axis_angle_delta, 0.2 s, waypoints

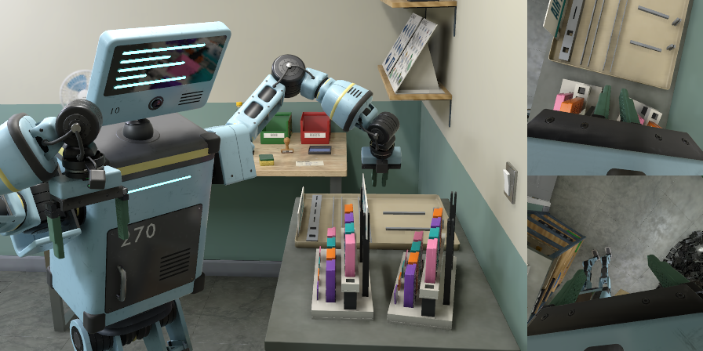R 380 -299 411, 0 -1 -100, 0 -100 1, 110. L 183 721 248, -32 33 -89, 72 69 0, 17. Base. Camera 1380 -766 833, -73 63 -28, 66 75 -3

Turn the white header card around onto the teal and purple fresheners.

right position: 0.0 0.0 0.0
left position: -5.1 0.9 -0.7; rotation: -0.72 -0.69 0.00 3.5
base: 0.0 0.0 0.0
